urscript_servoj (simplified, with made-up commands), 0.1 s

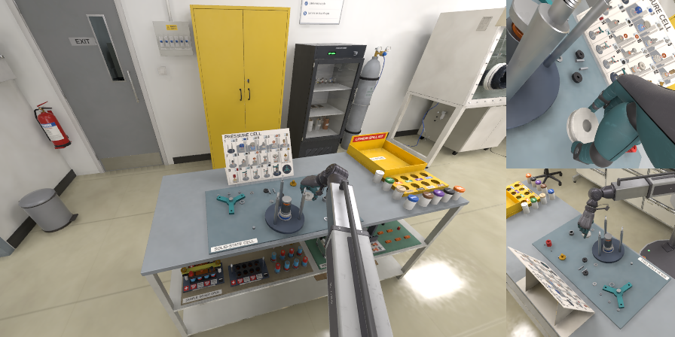R joints 11 93 175 28 -66 -65, 786 -56 92, 13 -11 -99, 70 71 1, 26, tips 15 13 122, 15 76 123, 7 32 76, -8 29 68, -17 30 59. Torso joints 609. Base. Camera 42 175 757, 82 4 -57, 5 -100 0
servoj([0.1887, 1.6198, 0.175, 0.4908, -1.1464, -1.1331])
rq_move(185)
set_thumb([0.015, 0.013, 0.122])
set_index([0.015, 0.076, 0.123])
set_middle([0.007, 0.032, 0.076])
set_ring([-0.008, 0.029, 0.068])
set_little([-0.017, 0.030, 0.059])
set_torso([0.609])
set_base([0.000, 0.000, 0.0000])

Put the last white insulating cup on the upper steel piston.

servoj([0.1625, 1.6945, 0.163, 0.4543, -1.1903, -1.0503])
rq_move(227)
set_thumb([0.016, 0.025, 0.120])
set_index([0.017, 0.061, 0.121])
set_middle([0.007, 0.031, 0.073])
set_ring([-0.008, 0.028, 0.065])
set_little([-0.017, 0.031, 0.058])
set_base([0.000, 0.000, -0.0001])
